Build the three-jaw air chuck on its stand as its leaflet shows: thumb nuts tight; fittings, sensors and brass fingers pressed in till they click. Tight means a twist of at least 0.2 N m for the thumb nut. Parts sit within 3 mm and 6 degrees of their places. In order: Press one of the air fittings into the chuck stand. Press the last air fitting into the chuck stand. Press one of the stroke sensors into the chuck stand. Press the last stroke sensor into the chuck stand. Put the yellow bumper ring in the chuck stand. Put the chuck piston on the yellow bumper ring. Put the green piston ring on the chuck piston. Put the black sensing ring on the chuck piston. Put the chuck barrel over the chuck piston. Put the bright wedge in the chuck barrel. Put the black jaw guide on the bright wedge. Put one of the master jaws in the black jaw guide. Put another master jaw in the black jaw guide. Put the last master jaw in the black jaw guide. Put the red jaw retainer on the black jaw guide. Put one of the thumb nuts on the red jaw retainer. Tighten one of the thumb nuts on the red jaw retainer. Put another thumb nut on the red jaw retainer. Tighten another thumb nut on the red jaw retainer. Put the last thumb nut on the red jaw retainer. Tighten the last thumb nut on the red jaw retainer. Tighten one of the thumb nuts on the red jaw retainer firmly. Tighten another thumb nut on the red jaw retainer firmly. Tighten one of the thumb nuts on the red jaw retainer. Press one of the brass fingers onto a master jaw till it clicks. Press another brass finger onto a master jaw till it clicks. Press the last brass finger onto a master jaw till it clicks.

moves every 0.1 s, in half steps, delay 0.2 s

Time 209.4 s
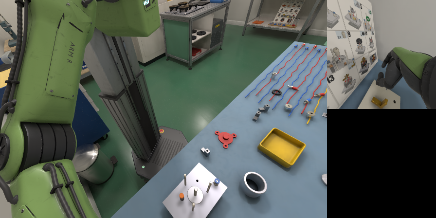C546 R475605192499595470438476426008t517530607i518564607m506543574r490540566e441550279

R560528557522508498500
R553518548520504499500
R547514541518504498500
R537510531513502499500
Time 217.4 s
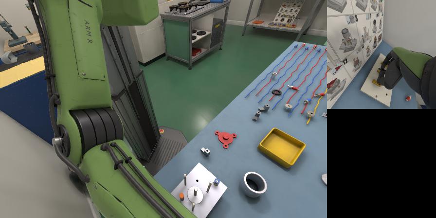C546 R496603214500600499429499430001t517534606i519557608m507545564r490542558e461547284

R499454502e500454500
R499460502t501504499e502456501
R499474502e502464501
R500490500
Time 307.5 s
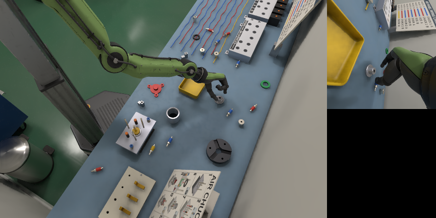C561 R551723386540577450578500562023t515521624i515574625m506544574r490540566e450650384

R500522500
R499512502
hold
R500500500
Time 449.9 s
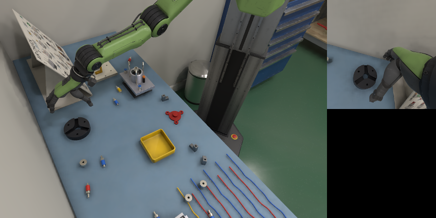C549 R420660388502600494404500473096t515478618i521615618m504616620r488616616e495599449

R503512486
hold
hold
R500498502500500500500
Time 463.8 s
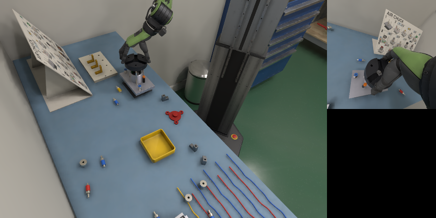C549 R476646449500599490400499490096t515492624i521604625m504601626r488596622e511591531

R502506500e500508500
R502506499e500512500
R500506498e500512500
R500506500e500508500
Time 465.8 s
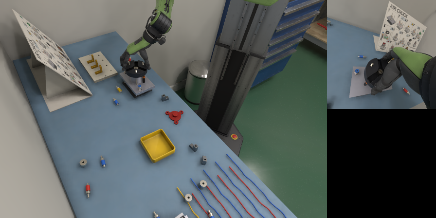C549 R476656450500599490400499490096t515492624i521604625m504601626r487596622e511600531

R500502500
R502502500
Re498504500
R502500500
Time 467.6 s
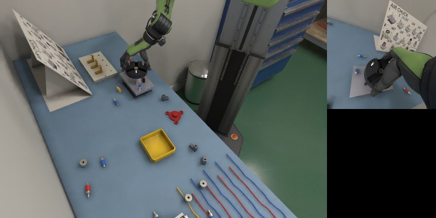C549 R476656449500599490400499490096t515488623i521606624m504603626r487597622e511601531

Rt500497498i500503498m500504498
Rt500498499i500502499
Ri500503498r500503499
Ri500504498
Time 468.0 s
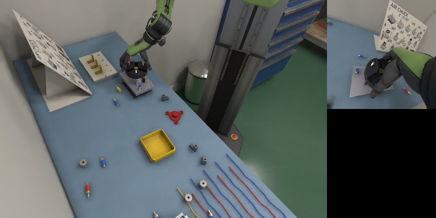C549 R476657449500599490400499490096t515484621i521607624m504608624r487608620e511601531

Ri500504497
Ri500504496
Ri500505496
Ri500501499
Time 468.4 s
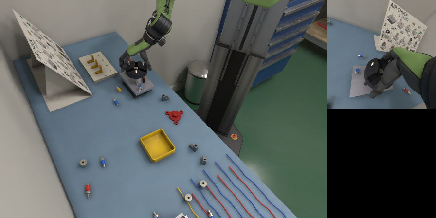C549 R476657449500599490400499490096t515485622i521609623m504609624r487609620e511601531

Ri500499501
hold
hold
Ri500499501
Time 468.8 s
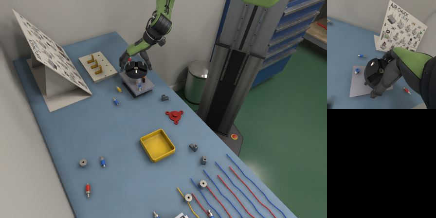C549 R476657449500599490401499490096t515485622i521609622m504609624r487609620e511601531

hold
hold
hold
R500492500e500492500
R500478500e500478500
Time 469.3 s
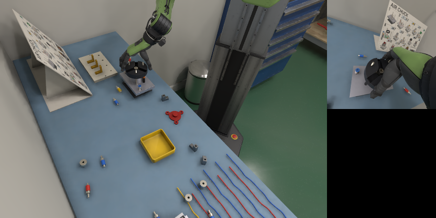C549 R476657449500599490400499490096t515485622i521609623m504609624r487609620e511601531

R500462500e500464500
R500454500e498456501
R500454500e500454500
R500464500e502460500
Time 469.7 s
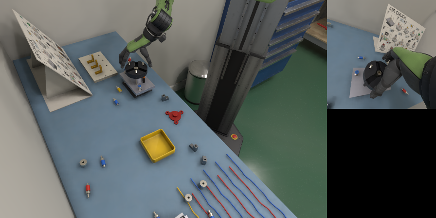C549 R476650449500599490400499490096t515485622i521609623m504609624r487609620e511595531

R500480500e502478500
hold
hold
hold
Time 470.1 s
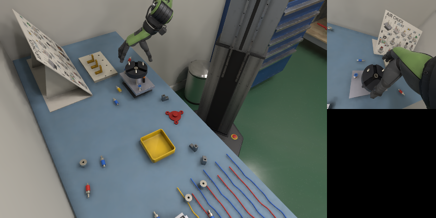C549 R476645450500599490400499490096t515485622i521609623m504609624r487609620e511590531

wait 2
Rt501501500i499499500m500490501r500497501
Rt501502501i497498501m500466494r500475501
Rt500502501i495498500m501444473r502440482
Rt500502501m502447453r503437456
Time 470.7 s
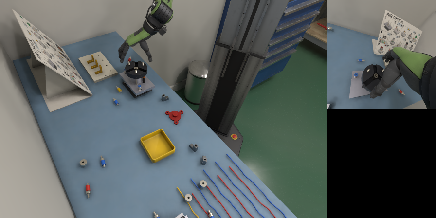C549 R476645449500599490400499490096t515486622i520608623m504596624r487603621e511590531

Rm504469459r502458450
Ri499500500r501489465
Rm500499492r501499485
Rm500500497r500500493
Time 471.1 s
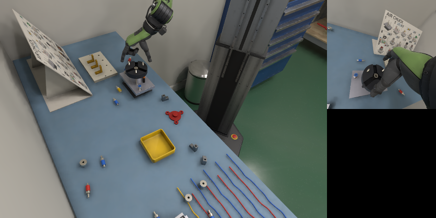C549 R476645449500599490400499490072t515488623i516606623m506544578r490540573e511590531

hold
Rr500500498
hold
hold
hold
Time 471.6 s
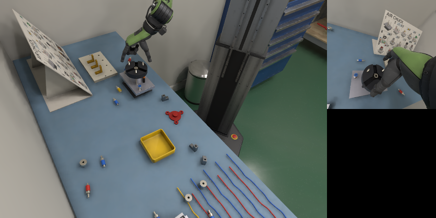C549 R476645449500599490400499490072t515488623i516606623m506544575r490540566e511590531

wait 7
R502500499t500502501i500497501
R517500492497494497500t500514501i500484502
R535500482493488494500t500517501i500481502
R552496474491484494500t500513501i499485501
R562494466489480493500i499488500
R572492460485476492500t500503499i500488500
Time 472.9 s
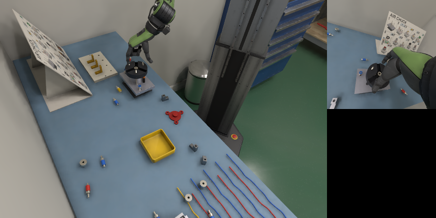C549 R482644446504599486401501483049t515502625i515588625m506544575r490540566e515592531

R574494459483474494500i500489500
R570498460483474496500t500506499i500488500
R563504462484474496500t500510500i500495500
R553516468486478499500t500511500i500494500
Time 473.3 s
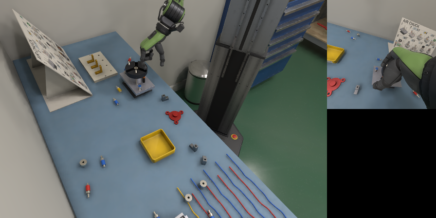C549 R496643438511597478406503467040t515505625i515576626m506544575r490540566e522596532

R541528475488482499500t500511500i500496500
R526540488492488500500t500510500
R513546497496492499500t500502499i500495499
R506542501498496500500t501514497i502483496m500500498r500500498
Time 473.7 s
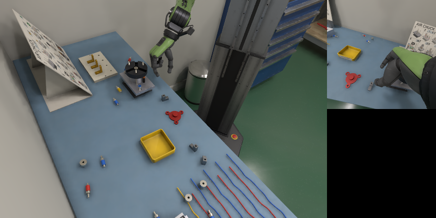C549 R506647432515594471412500453024t515518625i515570626m506543575r490540566e535601531

R503532503498498500500t500504500i499500500m500500499r500500501
R502518500500498500500t500511498i501492498m500500499r500500499
Rt499498501i499509502m500500501r500500501
hold
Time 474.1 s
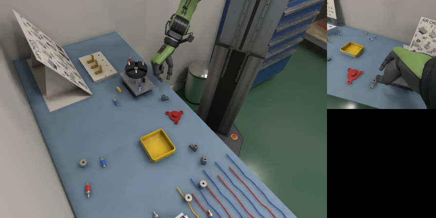C549 R507655432517594470413500450010t516527624i516561624m506543573r490540565e540602530

hold
hold
R503504497500498500500
R504510491500496502500
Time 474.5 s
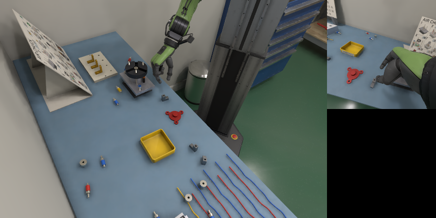C549 R507655432517594471413500450015t515526624i515567626m506544574r490540566e540602530

R505512487500496502500
R507510489
R504506493500498500500
hold
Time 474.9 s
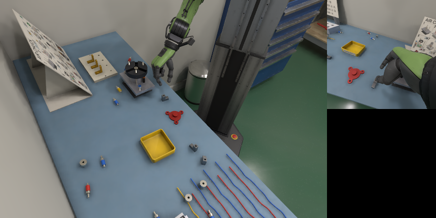C549 R508657430516594471414499448015t515526624i515567626m506544574r490540566e542604528

hold
hold
R502504500
R502516500e500514500
R500532500e500532502
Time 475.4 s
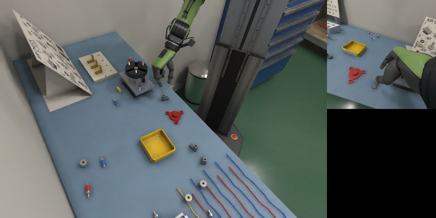C549 R508658430516594471415499448015t515526624i515568626m506544574r490540566e543604527

R500546500e500544500
R500554500e502546499
R500550500e502544499
R500542500e500542500
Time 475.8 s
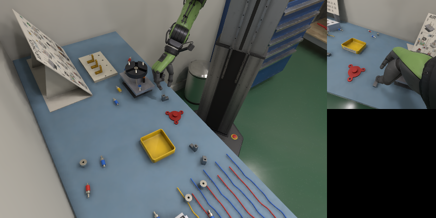C549 R508664430517594471415499448015t515526624i515568626m506544574r490540566e543610527

R500538500e500540500
R500538500e500540500
R500528500e497538503
R500512500e497524503
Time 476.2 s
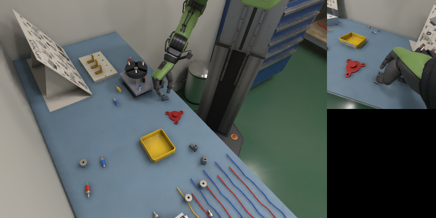C549 R508674430517594471415499448015t515526624i515568626m506544574r490540566e543619527

hold
hold
hold
hold
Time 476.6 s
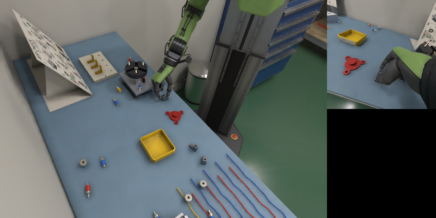C549 R508678430516594471415499448015t515526624i515568626m506544574r490540566e543624528

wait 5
Rt500504500i500495500
Rt500505500
Ri500494500
Rt500504500i500494500
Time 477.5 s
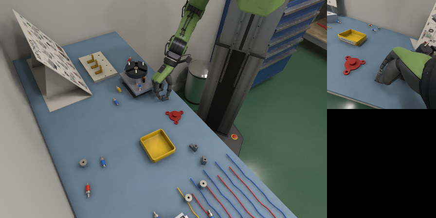C549 R508678430516594471415499448014t515526624i515567626m506544574r490540566e543624528

Rt500503500i500494500
Rt500503500i501493499
Rt500504500i500498499
Rt500503499i501495498
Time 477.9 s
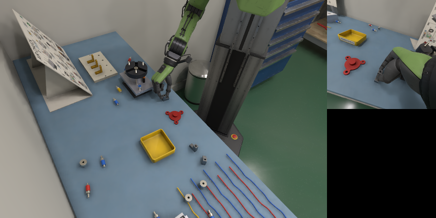C549 R508678430516594471415499448006t515531624i515560626m506543574r490540566e543624528

Rt501508497i502491497m500500497r500500497
Ri502490497
Rt501508498m500500497r500500497
Rm500500497r500500497
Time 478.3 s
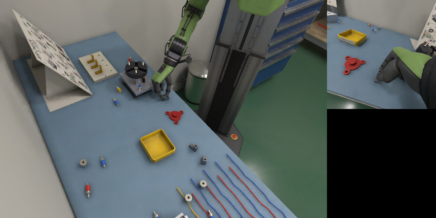C549 R508678430516594471415499448004t515532624i516558625m506544574r490540565e543624528

Rm500500497
Rm500500497r500500497
hold
Rm500500497r500501497
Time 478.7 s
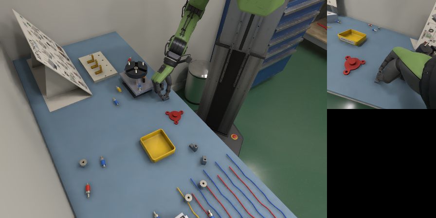C549 R508678430516594471415499448004t515532624i517557625m506544569r490540561e543624528

R500490500e500490500
R500474500e500474500
R500458500t502509498i501492498m500500497r500501498e500460500
R500450500e498454501
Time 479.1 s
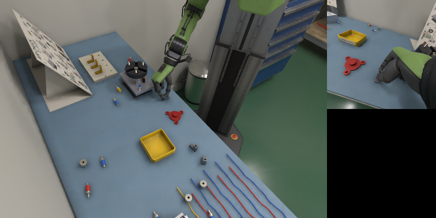C549 R508676430516594471415499448004t515532624i517557625m506544566r490541558e543623528

R500450500e498454501
R500458500m500501498r500501499e500456500
R500474500e502470499
hold
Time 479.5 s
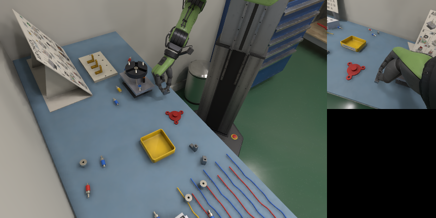C549 R508666430516594471415499448004t515532624i516558626m506544564r490542556e543614528

hold
hold
hold
hold
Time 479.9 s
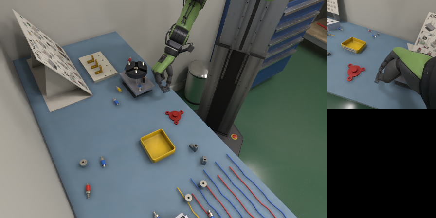C549 R508664430516594471415499448004t515532624i516558626m506545562r490543556e543610528

R492482506500502500500
R482464514500504502500
R463456526501504504500
R446456536500506506500
R436452540500506506500
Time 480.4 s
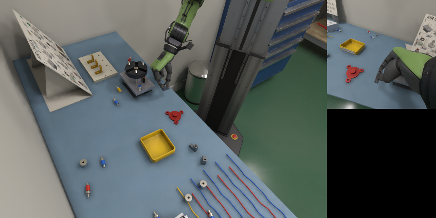C549 R505659432515594470414498449004t515532624i516558626m506545562r490543556e535607532

R435444535499504506500
R442440525499502506500
R451442514
R458450510501500502500
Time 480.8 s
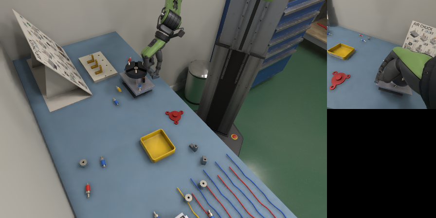C549 R492648440510595470412494452004t515532624i516558626m506545562r490543556e510588540

R461458507502498500500
R455476505504496499500
R445494505505494497500
R443514504501492496500
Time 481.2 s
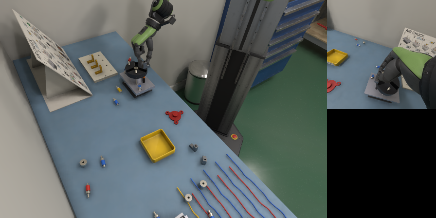C549 R484639442509595470413493451004t515532624i516558626m506545562r490543556e493569537

R449526506499492496500
R461526509497492497500
R471522509495492497500
R480518507495494497500
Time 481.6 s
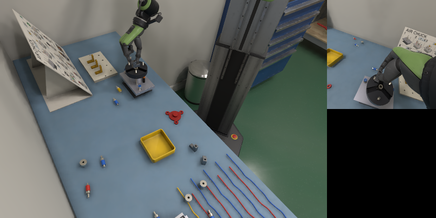C549 R473641442513595472415496447004t515532624i516558626m506545562r490543556e482555530

R484514506496496499500
R491508502498498500500
hold
hold
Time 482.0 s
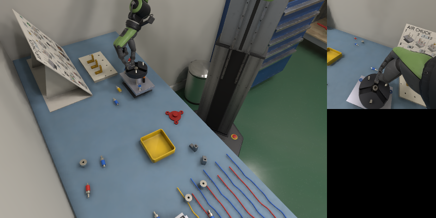C549 R468645444517594470418496443004t515532624i516558626m506545562r490543556e484557531

hold
hold
R500496500502498500500
R502494500504496499500
R502494499
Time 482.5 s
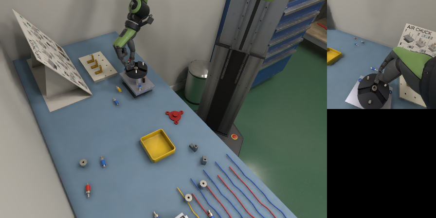C549 R467646444517594469418496443004t515532624i516558626m506545562r490543556e484557532

hold
Rt503509497i501492497
hold
hold
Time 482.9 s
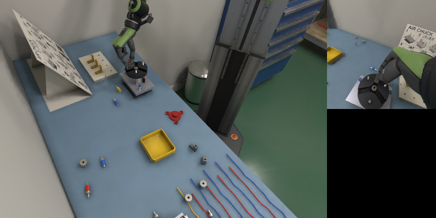C549 R468645444518594471419498441004t515532624i516558626m506545562r490543556e482554530

R500500502
R500502502
hold
Rt500508498
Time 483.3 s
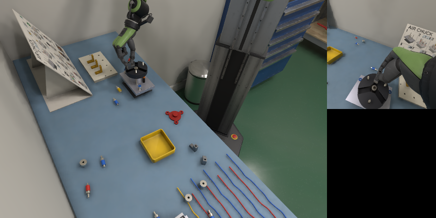C549 R468645444518594472419498441004t517532624i516558626m506545562r490543556e482554530

hold
hold
hold
R500500500
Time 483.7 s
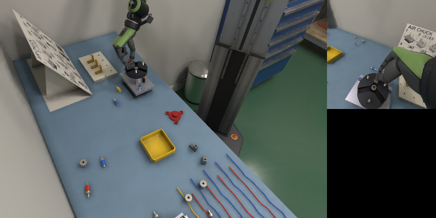C549 R468645445518594471419498441004t516532624i516558626m506545562r490543556e482554530

R500502500
R500504500e500506500
R500506498e498506500
R500506498e499508498
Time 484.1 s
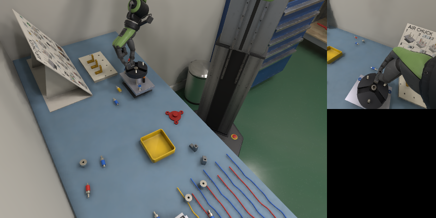C549 R467646445518594471419497441004t516532624i516558626m506545562r490543556e482555530

R500508500e500508500
R500508500e500510500
R502508500e500510500
R502508500e500510500
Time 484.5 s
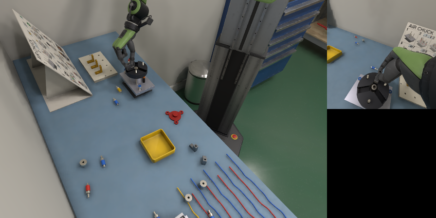C549 R467647445518594471419497441004t516532624i516558626m506545562r490543556e482556530

R500510500e500510500
R500512500e500512500
R500512502e500510500
R498498501e500498500
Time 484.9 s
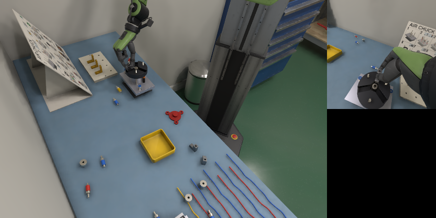C549 R468649444518594471419497441004t517532624i516558626m506545562r490543556e482558530

hold
hold
hold
hold
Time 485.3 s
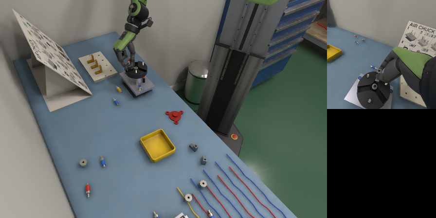C549 R467649444518594471419498441004t517532624i516558626m506545562r490543556e482558530

hold
R500494500e500496500
R500488500t499508498e500490500
R502488500e500490500
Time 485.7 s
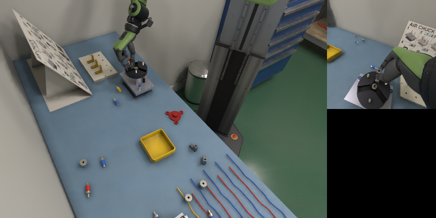C549 R467649444518594471419497441004t517532624i516558626m506545562r490543556e482558530

Re500498500
hold
hold
hold
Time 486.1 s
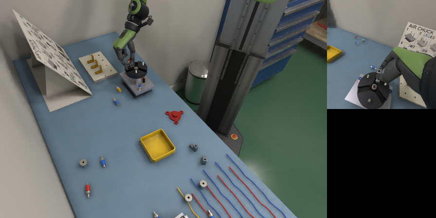C549 R468647445518594471419498441004t516532624i516558626m506545562r490543556e482557530

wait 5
R500496500
R500484500e500486500
R500472500e500472500
R502466500e500468500
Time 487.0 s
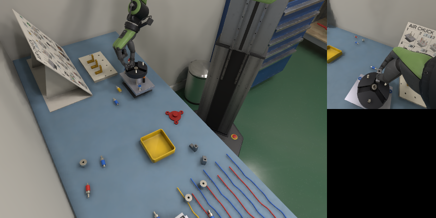C549 R467647444518594471419498441004t516532624i516558626m506545562r490543556e482555530

R502474500e502476500
Re502492500
hold
hold
